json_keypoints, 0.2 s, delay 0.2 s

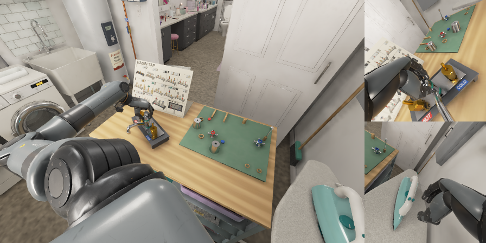R 526 -237 1109, 0 0 -100, 98 18 0, 34, tips 17 21 123, 26 72 125, 6 72 125, -15 72 121. L 276 649 1002, 3 0 -100, -98 17 -3, 20, tips 17 -32 123, 25 -66 124, 6 -70 124, -14 -43 56. Base. Head 54 45. Camera 97 66 1546, 42 57 -71, 81 -59 0
{"right": {"points": [525.6, -236.7, 1229.4, 499.1, -242.0, 1109.4, 552.3, -232.3, 1109.4], "thumb": [16.6, 21.5, 123.4], "index": [25.8, 72.1, 124.8], "middle": [5.6, 72.0, 124.5], "ring": [-14.9, 72.4, 121.0]}, "left": {"points": [271.6, 648.9, 1122.1, 256.0, 652.2, 1001.5, 295.2, 645.4, 1002.8], "thumb": [16.8, -31.6, 122.8], "index": [25.2, -65.6, 123.8], "middle": [5.6, -70.1, 124.3], "ring": [-13.6, -42.8, 56.3]}, "base": [0.0, 0.0, 0.000], "head": [0.938, 0.787]}

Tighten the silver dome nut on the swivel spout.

{"right": {"points": [526.6, -237.3, 1228.7, 499.8, -242.6, 1108.7, 553.4, -232.8, 1108.7], "thumb": [16.7, 21.2, 123.7], "index": [25.9, 72.5, 124.8], "middle": [5.6, 72.2, 124.1], "ring": [-15.0, 72.5, 121.0]}, "left": {"points": [273.3, 648.2, 1122.9, 265.3, 650.7, 1002.6, 289.4, 645.0, 1003.4], "thumb": [20.3, -64.5, 107.8], "index": [24.3, -51.4, 119.0], "middle": [5.6, -52.1, 117.3], "ring": [-13.4, -42.6, 56.5]}, "head": [0.940, 0.787]}
